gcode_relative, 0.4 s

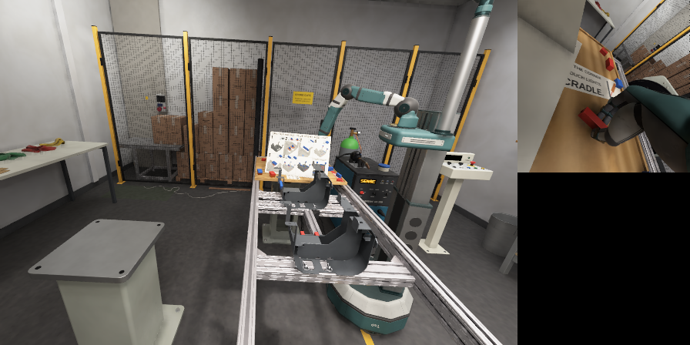R 578 -277 33, -3 -7 -100, 91 -40 0, 18, tips 15 31 125, 21 63 126, 5 63 125. Base. Camera 569 1398 517, 20 -92 -34, -97 -23 5

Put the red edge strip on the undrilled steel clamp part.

G91 G1 X0.0 Y0.0 Z0.0 A0.0 B0.0 C0.0 S0.0
M100 (thumb) -0.1 7.0 0.0
M100 (index) 0.0 -7.0 0.1
M100 (middle) 0.0 -5.1 0.0
